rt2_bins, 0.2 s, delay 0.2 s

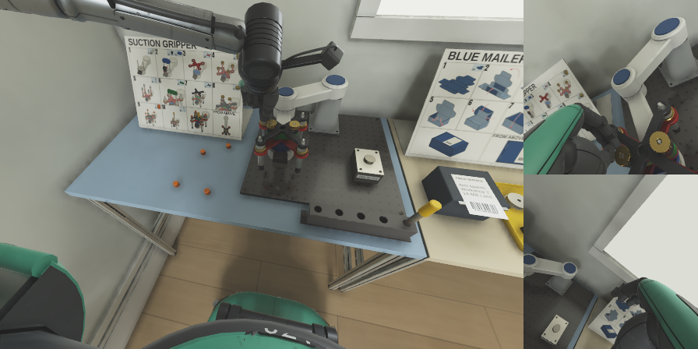R 479 -213 497, 0 0 -100, 100 0 0, 96, tips 15 -12 123, 21 106 124, 4 106 125, -13 107 122, -28 104 102. L 518 85 188, 0 1 -100, -96 -27 -1, 0, tips 12 -51 118, 23 -54 122, 6 -59 124, -10 -43 56, -22 -42 51. Base. Head 11 45. Camera 141 15 479, 59 14 -80, 19 -98 -3

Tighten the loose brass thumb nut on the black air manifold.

0 128 128 128 128 128 128 0 128 128 128 128 128 128 128 128 128 128 128 128 128 128 128 128 128 130 128 128 128 158 129 135 128 128 127 128 128 128 128 128 129 131 127 128 127 128 128 128 128 128
